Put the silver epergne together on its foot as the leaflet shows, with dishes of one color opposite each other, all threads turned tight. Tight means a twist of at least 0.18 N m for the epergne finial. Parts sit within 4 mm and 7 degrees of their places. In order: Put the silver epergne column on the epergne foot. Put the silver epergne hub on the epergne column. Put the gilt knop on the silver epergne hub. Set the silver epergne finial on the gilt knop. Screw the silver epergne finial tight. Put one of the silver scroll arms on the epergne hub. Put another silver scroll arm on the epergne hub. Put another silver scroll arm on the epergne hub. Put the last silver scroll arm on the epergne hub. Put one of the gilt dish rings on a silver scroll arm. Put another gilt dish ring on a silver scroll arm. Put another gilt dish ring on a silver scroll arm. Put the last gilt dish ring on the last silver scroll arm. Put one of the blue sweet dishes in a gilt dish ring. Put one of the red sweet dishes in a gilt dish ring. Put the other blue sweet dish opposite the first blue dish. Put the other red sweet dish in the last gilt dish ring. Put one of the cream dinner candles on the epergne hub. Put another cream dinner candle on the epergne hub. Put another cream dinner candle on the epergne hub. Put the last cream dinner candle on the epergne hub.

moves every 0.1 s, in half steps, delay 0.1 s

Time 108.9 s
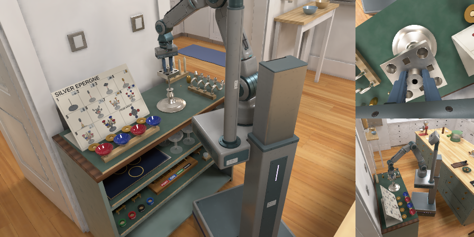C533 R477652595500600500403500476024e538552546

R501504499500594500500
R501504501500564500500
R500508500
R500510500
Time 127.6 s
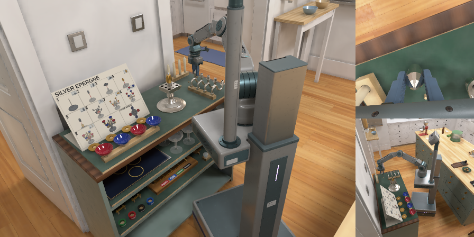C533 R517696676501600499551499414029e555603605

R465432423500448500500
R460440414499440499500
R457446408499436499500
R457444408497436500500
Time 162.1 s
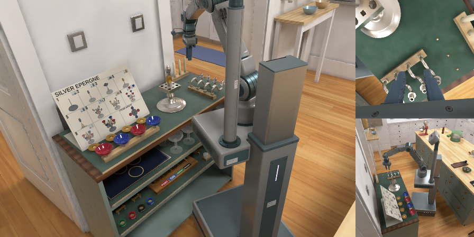C533 R507654634495600497472501596030e534558560

R533590544500450503500
R533586541500452503500
R527570533499460501500
R519550523499472501500
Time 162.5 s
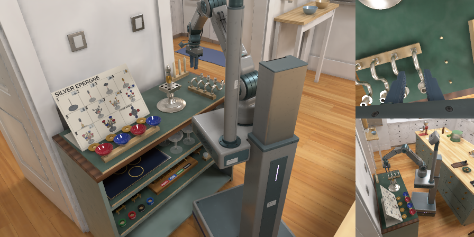C533 R514673643495600494440501580030e535567573

R509524511501486501500
R504510504501494501500
R500500500
hold
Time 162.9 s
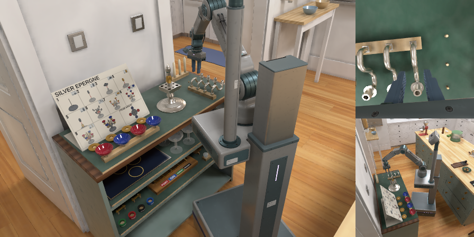C533 R517680646495600494430501571030e536571579

hold
hold
R491510489
R479524478
R474540475
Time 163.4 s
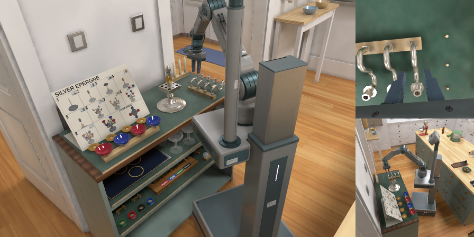C533 R516680645495600494430501571030e536571579

R478550480
R487552488
R494546495
R499526499
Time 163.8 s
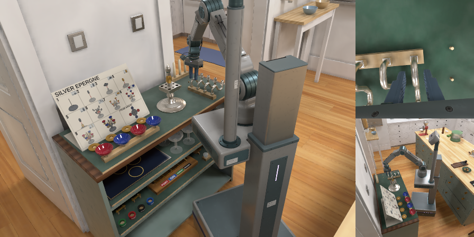C533 R512690641495600494430501571030e532574580

hold
R503500500
R503500500500500500470
R500500500
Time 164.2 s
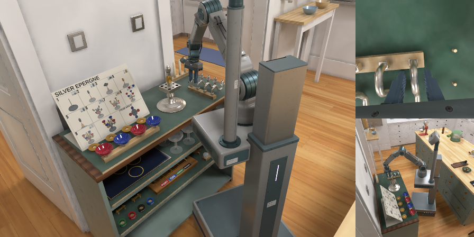C533 R512693641495600494430501571030e532576581

hold
hold
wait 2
R500478500
R497456497
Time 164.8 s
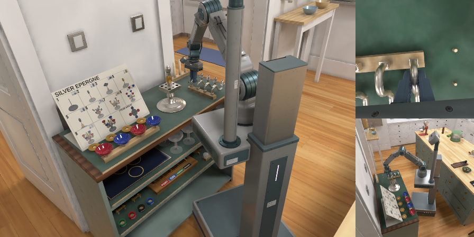C533 R512693641495600494430501571011e532576581

R487434479
R472424457
R460426438501500499500
R452434425
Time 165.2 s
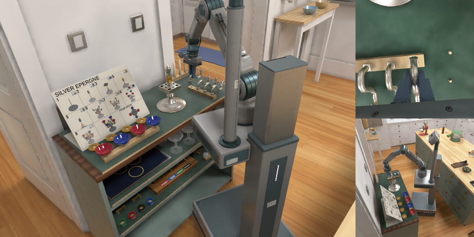C533 R509682637495600494430501571011e533569574

R448442421
R448444421501500499500
R448444421
R448442421500500497500
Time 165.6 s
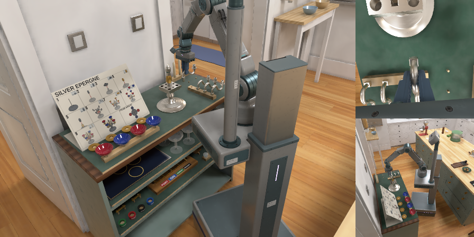C533 R498669622496600495430500571011e532560560

R449444423
R452452428
R467484450500500500500
R482514472
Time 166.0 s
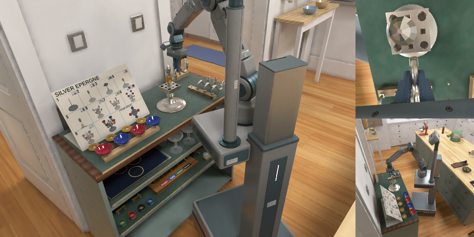C533 R488658606497600495430501571011e533554548

R494522492
hold
hold
hold
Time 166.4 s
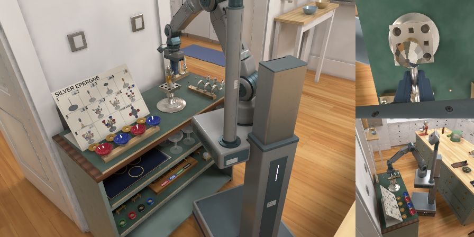C533 R486660603497600495430501571011e532554547

R500502500
R500504500501502499500
R501508499
R501510499
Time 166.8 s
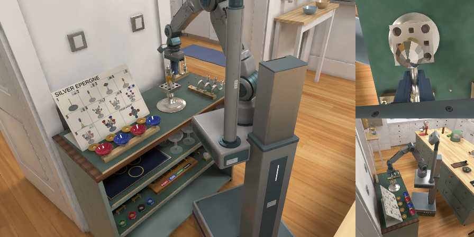C533 R486661603497600495430501571011e532554547

R500512500
R500512500
R500512500
R500512500
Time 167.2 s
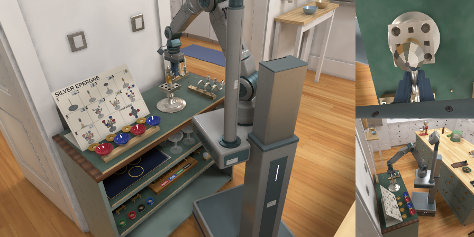C533 R486663603497600496430501572011e531554547

R500512500
R500512500
R500512500
R500508500
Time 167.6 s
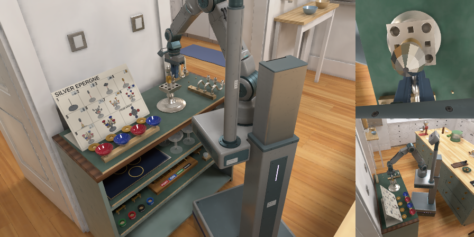C533 R486666603498600496430501572011e530555548

R500504500
hold
hold
R500502500500500500519
hold
